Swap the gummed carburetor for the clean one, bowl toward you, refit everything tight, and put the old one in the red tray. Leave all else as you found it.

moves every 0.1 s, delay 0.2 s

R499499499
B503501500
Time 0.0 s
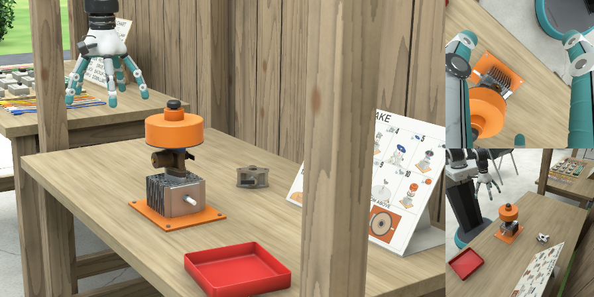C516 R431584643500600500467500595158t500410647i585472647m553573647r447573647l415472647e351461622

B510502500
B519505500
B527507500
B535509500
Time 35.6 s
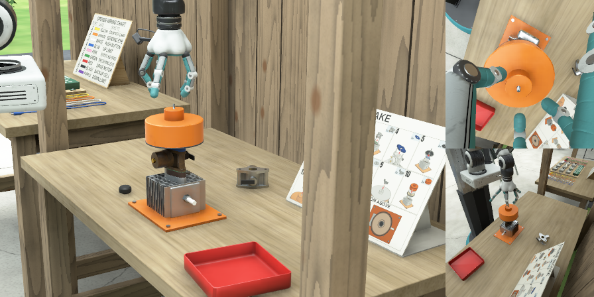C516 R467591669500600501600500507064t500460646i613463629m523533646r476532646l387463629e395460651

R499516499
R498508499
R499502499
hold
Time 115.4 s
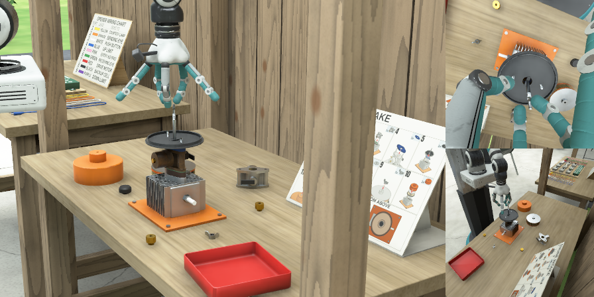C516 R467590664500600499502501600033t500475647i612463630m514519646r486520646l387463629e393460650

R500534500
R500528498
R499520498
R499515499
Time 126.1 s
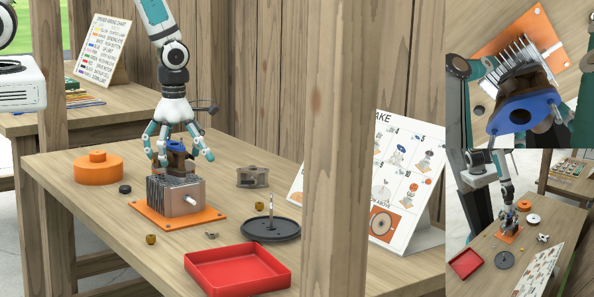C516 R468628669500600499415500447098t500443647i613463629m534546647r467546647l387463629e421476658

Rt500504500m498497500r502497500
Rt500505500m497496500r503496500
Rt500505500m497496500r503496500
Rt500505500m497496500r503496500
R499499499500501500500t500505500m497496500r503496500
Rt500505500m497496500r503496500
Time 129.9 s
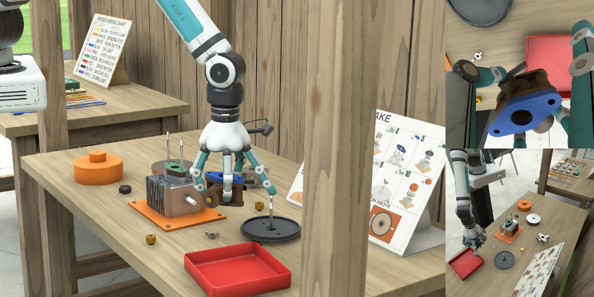C516 R500628597499600500449500414070t500459646i596468642m527536647r474536647l411471645e433489622

R512523474500493499500
R509521480499495499500m487489495r512488495
R506517486499496499500
R503512493499497499500
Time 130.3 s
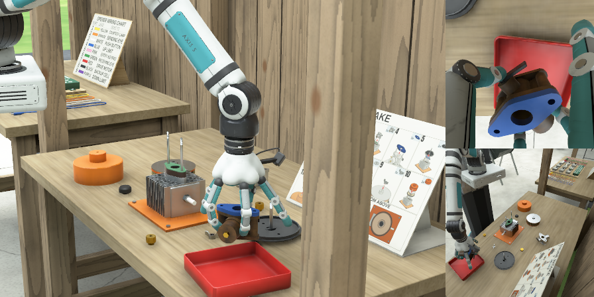C516 R506640583499600501459501409070t500459646i596468642m527536647r474536647l411471645e439504613

R501507497
R500502499
hold
hold
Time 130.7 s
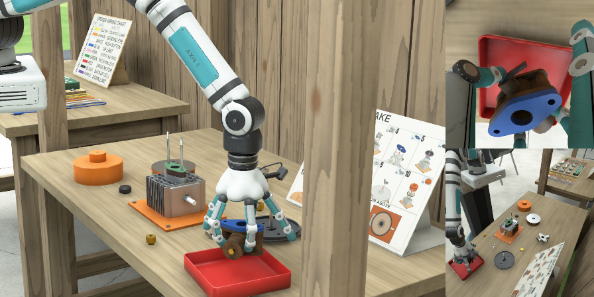C516 R507645579500600500463500407070t500459646i596468642m526536647r474536647l411471645e441511610

hold
hold
hold
R498497502
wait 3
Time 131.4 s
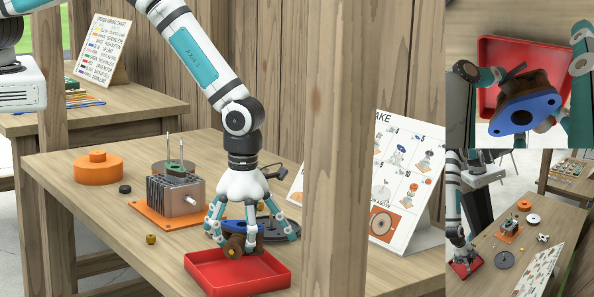C516 R507645580500600500462500407070t500459646i596468642m526536647r474536647l411471645e441510610

R499507504
R499516507
R499521505
R499520502t500515495m486489495r513489495
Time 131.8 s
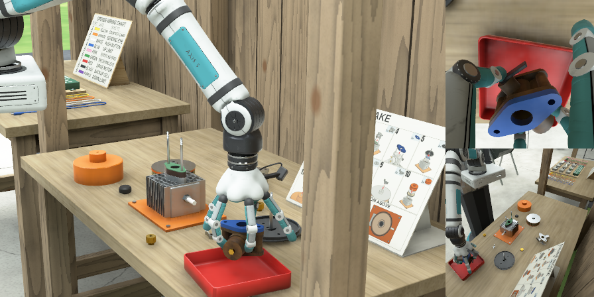C516 R507648581500600500462500407070t500459646i596468642m526536647r474536647l411471645e443513610

R498516501
R499510501
R499504500
hold
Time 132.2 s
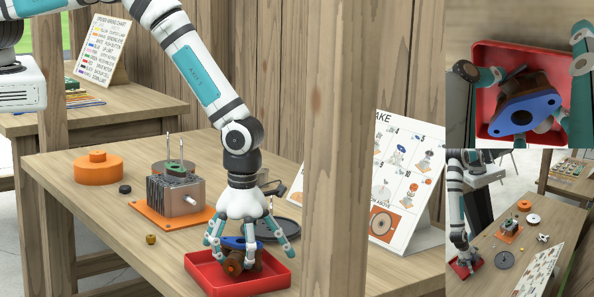C516 R507657581500600500462500407070t500459646i596468642m526536647r474536647l411471645e444519610

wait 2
R499500501t500508498m493494498r507494498
Rt500501500m500500501r500500501
Rt500499500m500501500r500501500
R498499500500501500500m500501500r500501500
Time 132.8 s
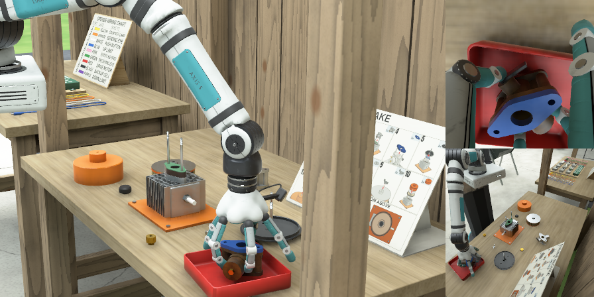C516 R508657581500600500462500407071t500459646i596468642m526536647r474536647l411471645e445519610

Rt500499499m500501499
R499499500500501500500t500499500r500501500
R499498501t500495500i501500499m502504500r498504500l498499499
R499496501t500489500i509497494m505508500r495508499l488496493
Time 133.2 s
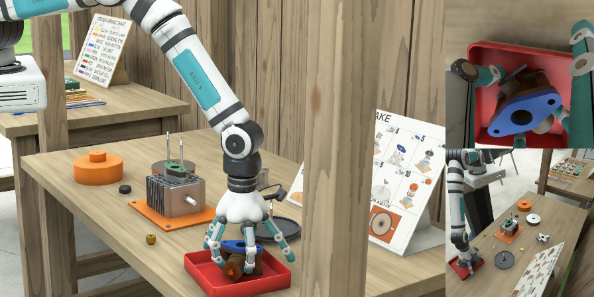C516 R507657581500600500461500408075t500457646i596468642m528537647r473537647l411471645e445519610

R499494500t500488500i510497493m507512500r493509500l487496492
R499491500t500491500i510497493m505507500r495506500l487496492
R499483500i505499496m502502500l488496491
R499475502500499500500i504499497l490496491
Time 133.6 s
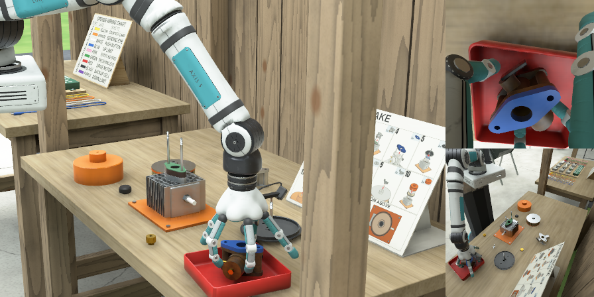C516 R507655581500600500461500408097t500445646i604466637m534547647r467546647l399467638e444518610

R499467509500492500500i504499497m499499500l493497493
R501463519500482500500l495498496
R502467534500472500500i504499496
R502474548500464500500
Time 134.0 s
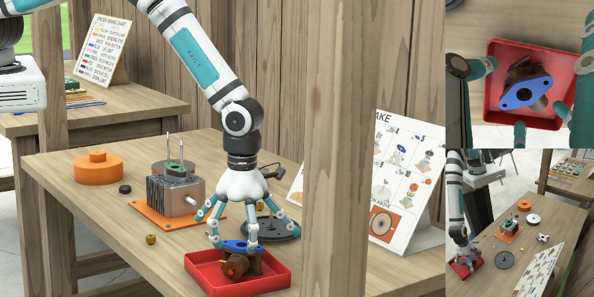C516 R508642585501600500474500403098t500443646i608465634m534547647r466546647l389463630e441507613

R503479555500461500500
R503482556500461501500i502499498
R503484556500461501500
R504485556501460500500
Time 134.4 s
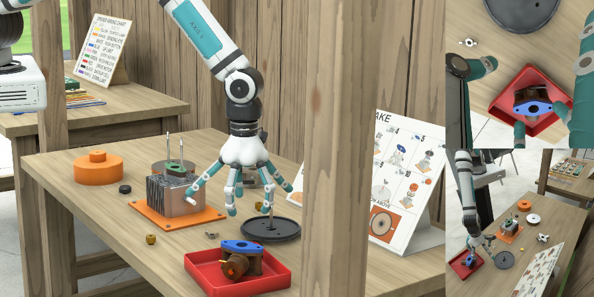C516 R509633605501600499524499403098t500443646i607465634m534547647r466546647l387463629e440499623

R503487556501460500500
R503488556501461500500
R503489557500461501500
R503491557500460500500
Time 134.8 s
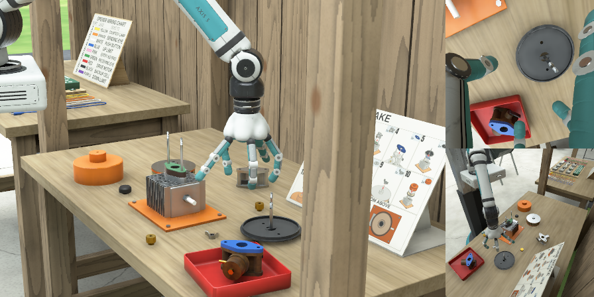C516 R512628630500600500576500435098t500443646i607465634m534547647r466546647l387463629e439493636

R504492557501460500500
R504493557501461500500
R503495557501461500500
R503496557500461500500
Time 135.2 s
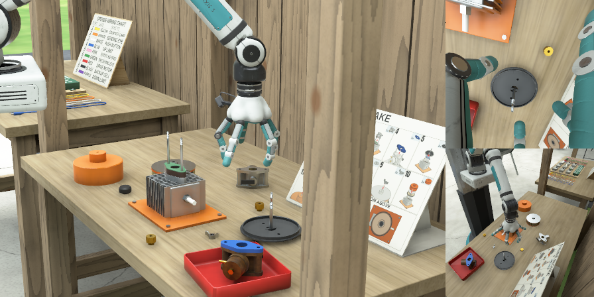C516 R514624656500600500600500491098t500443646i607465634m534547647r466546647l387463629e439492649

R504497557500461500500
R504500557501460500500
R503504556501460500500
R503506555501461500500
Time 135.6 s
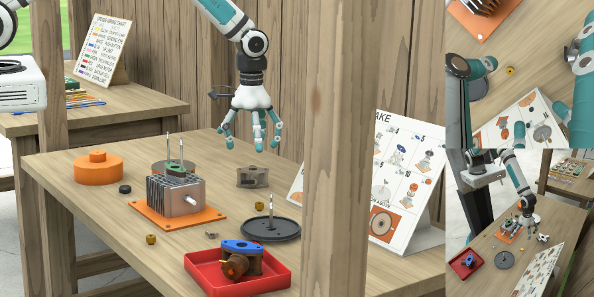C516 R516623685500600500582500557098t500443646i607465634m534547647r466546647l387463629e439497664

R503511552500463500500
R503515547500465500500
R502520538501469500500
R501524527501473500500
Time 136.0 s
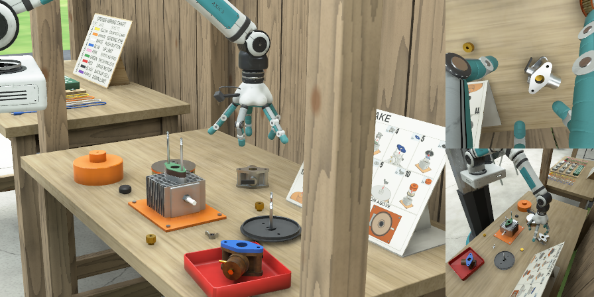C516 R518628709499600499538501593098t500443646i607465634m534547647r466546647l387463629e441507676

R501524516501478499500
R500521507501483499500
R500512501501491499500
hold
